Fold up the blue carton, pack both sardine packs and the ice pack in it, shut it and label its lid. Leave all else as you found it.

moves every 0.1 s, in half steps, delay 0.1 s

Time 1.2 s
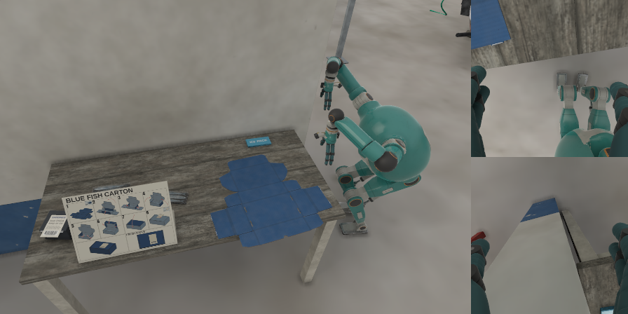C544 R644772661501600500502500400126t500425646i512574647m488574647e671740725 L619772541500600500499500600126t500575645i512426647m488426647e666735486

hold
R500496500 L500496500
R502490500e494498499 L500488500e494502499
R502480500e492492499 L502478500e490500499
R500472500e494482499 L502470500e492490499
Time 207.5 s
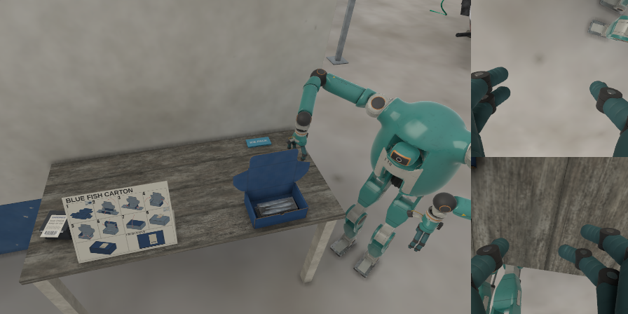C544 R586778540499600500452499588063t500447645i512541647m488514647e610703609 L689778418500600500557500582087t500553646i512449646m488449647e760717393

R500500500m500494500
Rm500494500
Rm500494500
Rt500505500i500499500m500499499
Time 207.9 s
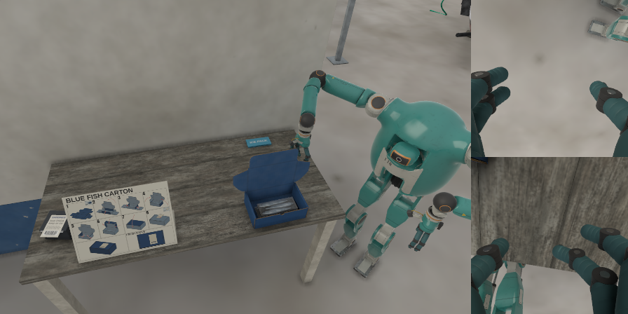C544 R587778540500600500452500588060t500447645i512541647m488508647e609703609 L689778418500600500557500582087t500553646i512449646m488449647e760717393

Rt500510500i500495500m500497498
Rt500505500i500497500m500497500
Rt500506500i500495500
Rt500505500i500495500
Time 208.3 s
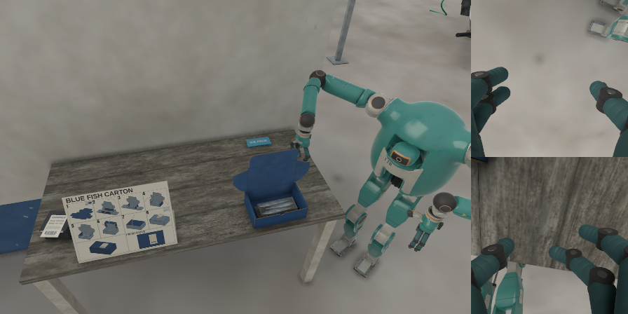C544 R586778540500600500452500588050t500454645i512538647m488505646e610703609 L689778418500600500557500582087t500553646i512449646m488449647e760717393

Ri500495500m500499500
Rt500505500i500495500
Rt500505500i500495500
Rt500505500i500495500
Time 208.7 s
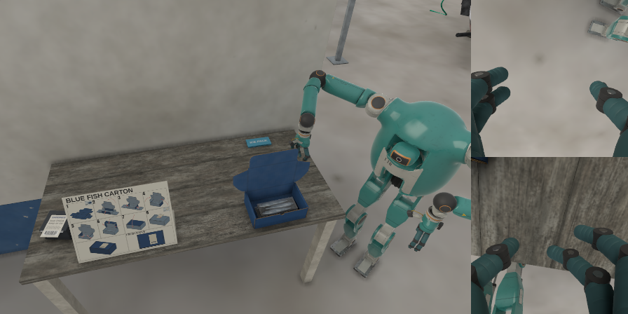C544 R586778540500600500452500588042t500460645i512532647m488504647e610703609 L689778418500600500557500582087t500553646i512449646m488449647e760717393

Rt500505500i500495500
Rt500505500i500495500
Rt500505500i500495500
Rt500505500i500495500
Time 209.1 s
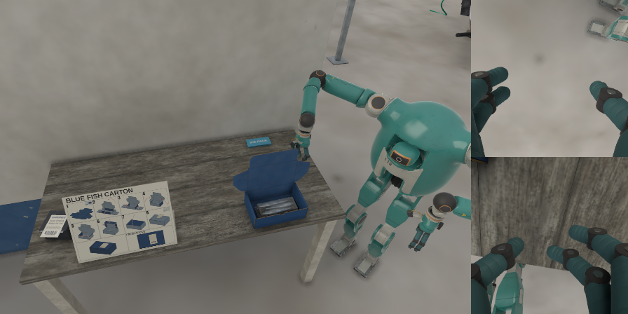C544 R586778540500600500452500588033t500465646i512527647m488504647e610703609 L689778418500600500557500582087t500553646i512449646m488449647e760717393

Rt500505500i500495500
Rt500505500i500495500
Rt500505500i500495500
Rt500505500i500495500
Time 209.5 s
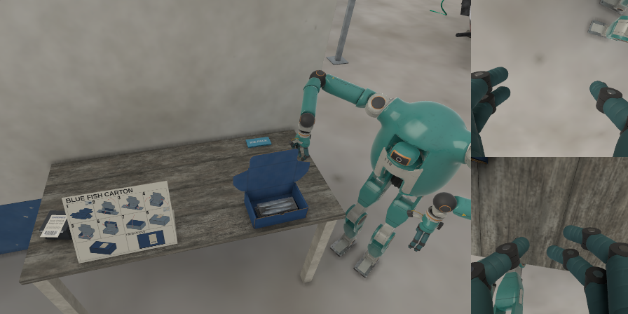C544 R586778540500600500452500588024t500471646i512521647m488504647e610703609 L689778418500600500557500582087t500553646i512449646m488449647e760717393

Rt500505500i500495500
Rt500505500i500495500
Rt500505500i500495500
Rt500505500i500495500
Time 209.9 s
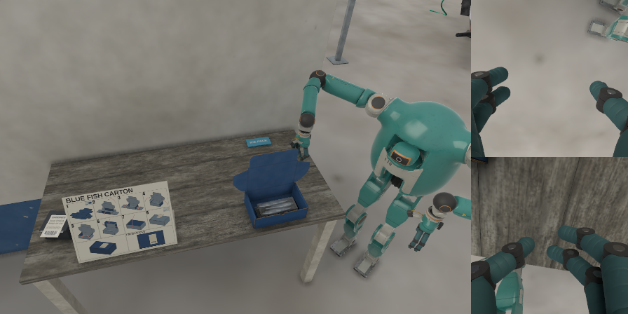C544 R586778540500600500452500588016t500477646i512516647m488504647e610703609 L689778418500600500557500582087t500553646i512449646m488449647e760717393

Rt500505500i500495500
Rt500505500i500495500
Rt500505500i500495500
Rt500505500i500495500
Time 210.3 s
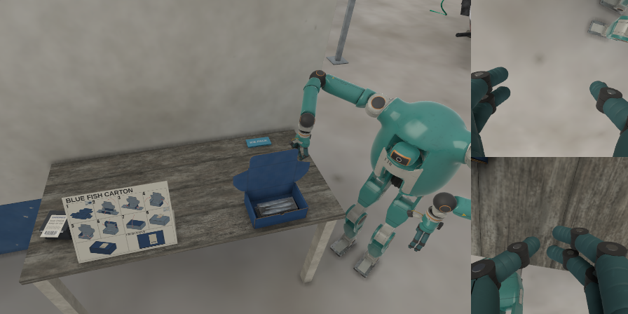C544 R586778540500600500452500588007t500483646i512510647m488504647e610703609 L689778418500600500557500582087t500553646i512449646m488449647e760717393

Rt500503500i500501500m500506500
R481502524500504500500t500493500i500513500m500517500
R455504560500508500500t500484500i500522500m500525500
R439506584500510500500t500476500i500521500m500529500
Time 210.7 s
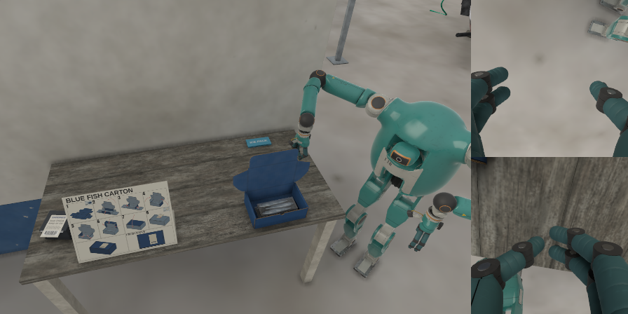C544 R584778544500600500454500589013t500483646i512513647m488512647e612701611 L689778418500600500557500582087t500553646i512449646m488449647e760717393

R438506586500510500500t500473499i500525500m500525500
R436506586500510500500t500472500i500530500m500529500
R437506584500510500500
R438508586500510500500t500489500
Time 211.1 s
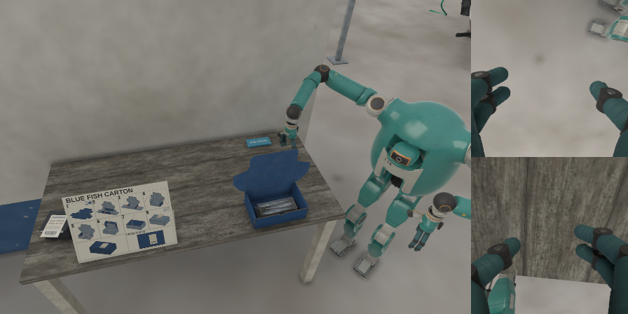C544 R568780565500600500462500592083t500448646i512548648m488549647e616697616 L689778418500600500557500582087t500553646i512449646m488449647e760717393

R437506584500512500500i500506499
R437506584502512500500
R437508582502510500500
R437508584500510500500
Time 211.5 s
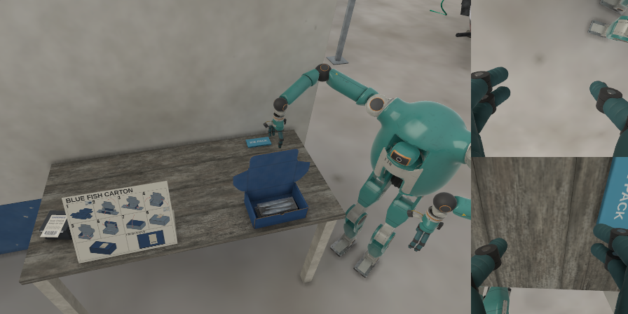C544 R556781581501600500469500595092t500445646i512554647m488554647e616699616 L689778418500600500557500582087t500553646i512449646m488449647e760717393

R439506584500510502500
R441514581502510502500
R443524577502510500500
R456550555500508500500
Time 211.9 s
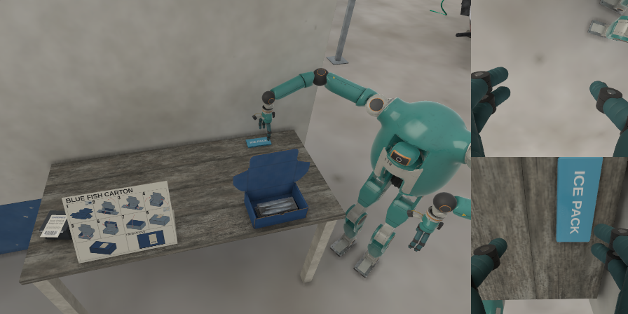C544 R542783599500600500476500597092t500445646i512554647m488554647e611708612 L689778418500600500557500582087t500553646i512449646m488449647e760717393

R477580527e479554472
R493570509502502502500e490534483
R498528502
hold
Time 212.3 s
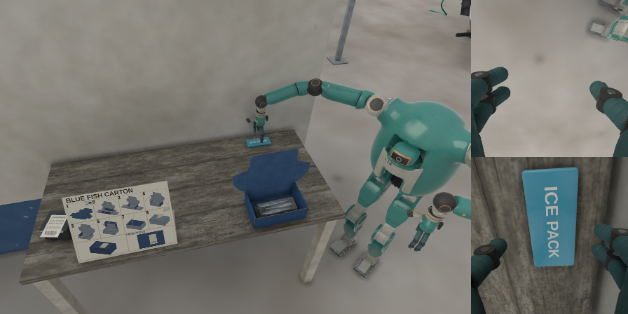C544 R537797605500600500479500598092t500445646i512554647m488554647e608716608 L689778418500600500557500582087t500553646i512449646m488449647e760717393

hold
R496524504
R495546509
R496546504
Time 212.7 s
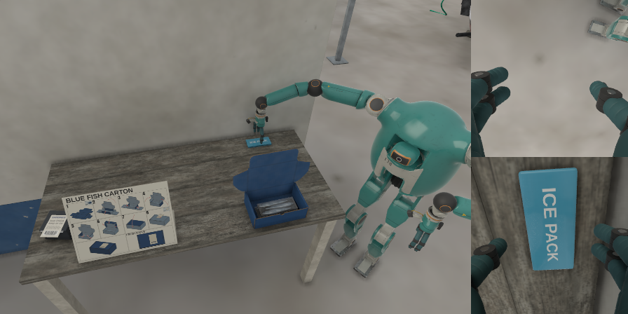C544 R537800605500600500479500598092t500445646i512554647m488554647e607720607 L689778418500600500557500582087t500553646i512449646m488449647e760717393

R498532500
R500528500
R500526500
R500514500
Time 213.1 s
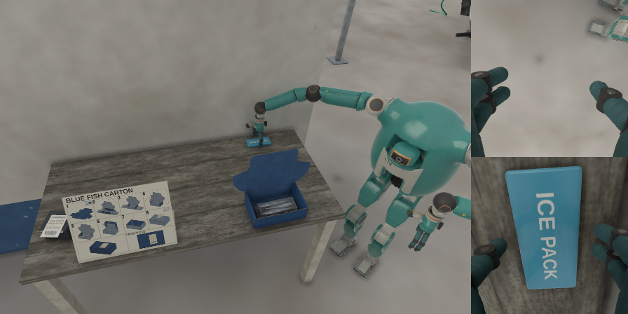C544 R537808606500600500479500598092t500445646i512554647m488554647e607724605 L689778418500600500557500582087t500553646i512449646m488449647e760717393

R500504500
hold
hold
Rt500505500i500496500m500497500
Rt500506500i500495500m500496500
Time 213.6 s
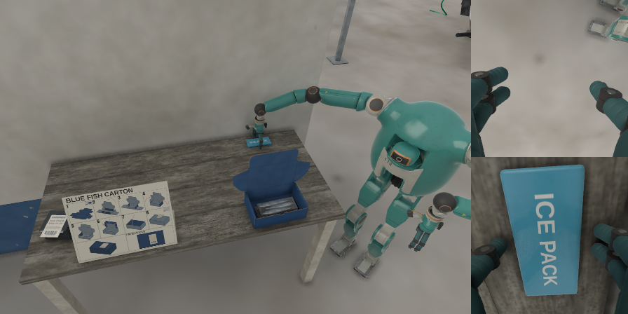C544 R537808606500600500479500598091t500445646i512554647m488554647e607725605 L689778418500600500557500582087t500553646i512449646m488449647e760717393

hold
Ri500495500m500496500
Ri500495500m500496500
Rt500501500i500495500m500496500
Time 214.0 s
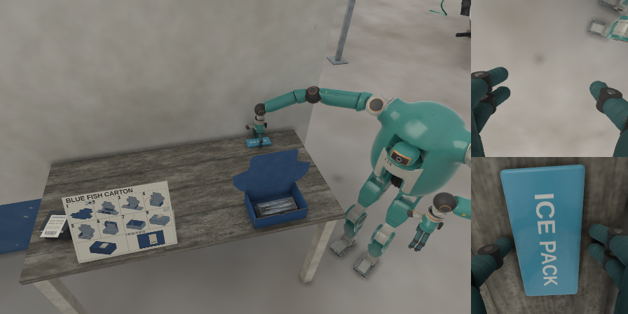C544 R537808606500600500479500598081t500450646i512548647m488549647e607725605 L689778418500600500557500582087t500553646i512449646m488449647e760717393

Rt500502500i500495500m500496500
Rt500503500i500495500m500496500
Rt500503500i500495500m500495500
Rt500503500i500495500m500495500
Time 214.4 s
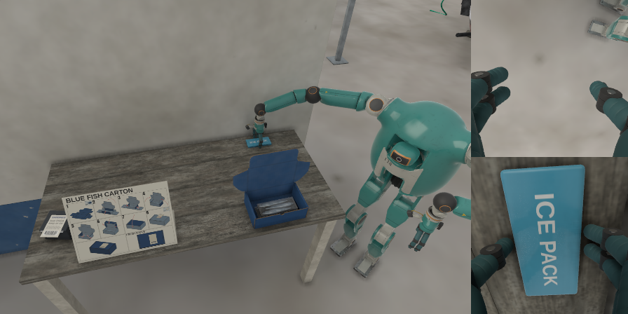C544 R537808606500600500479500598072t500453646i512542647m488544647e607725605 L689778418500600500557500582087t500553646i512449646m488449647e760717393

Rt500503500i500495500m500495500
Rt500503500i500495500m500495500
Rt500504500i500499500m500495500
Rt500499500i500501500m500495500
Rt500502500i500498500m500499500
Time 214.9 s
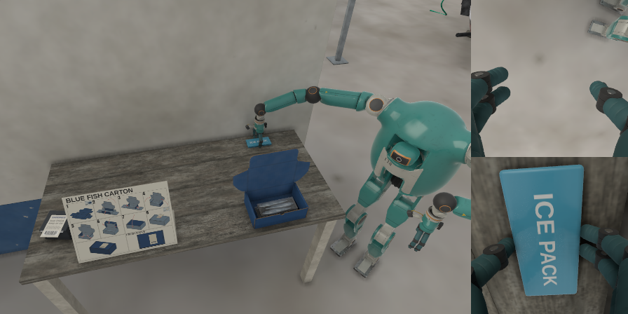C544 R537808606500600500479500598067t500455646i512539647m488539647e607725605 L689778418500600500557500582087t500553646i512449646m488449647e760717393

Rt500506499i500494499m500496499
Rt500512499i500491499m500493499
Rt500513499i500491499m500492499
Rt500513499i500490499m500491499
hold
Rm500490499
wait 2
R500488500
R502472496
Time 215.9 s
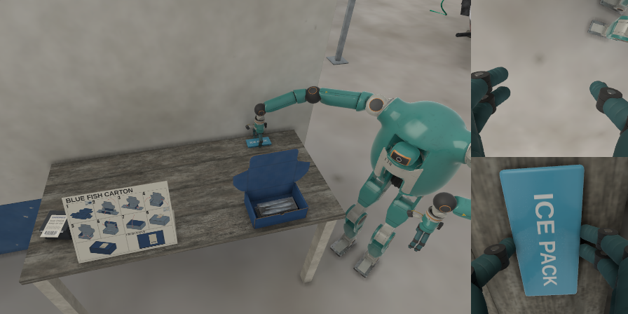C544 R537808606500600500479500598065t500456645i512538646m488538647e607724605 L689778418500600500557500582087t500553646i512449646m488449647e760717393

R503444477
R509420459
R522416443500498500500
R532428432500496500500
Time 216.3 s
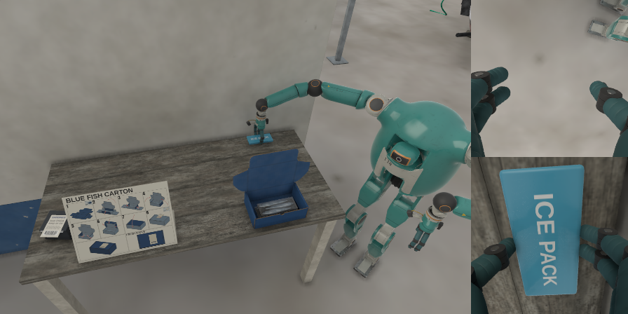C544 R540791596500600500478500598065t500456645i512538646m488538647e609712610 L689778418500600500557500582087t500553646i512449646m488449647e760717393

R548452426500492500500
R559472423498490498500
R565482420498488498500
R567484420500488500500
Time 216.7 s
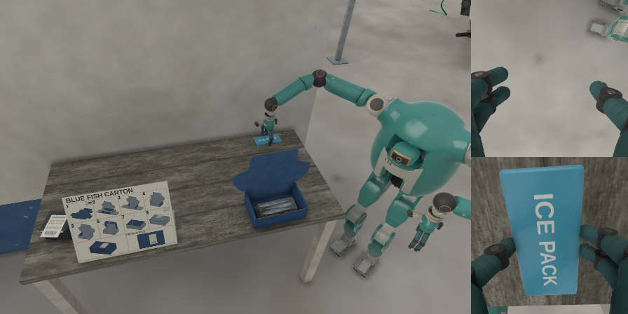C544 R553785579500600500470500596065t500456645i512538646m488538647e613703614 L689778418500600500557500582087t500553646i512449646m488449647e760717393

R567484420500488500500
R567484420498488498500
R567484420498488498500
R567484420500488498500
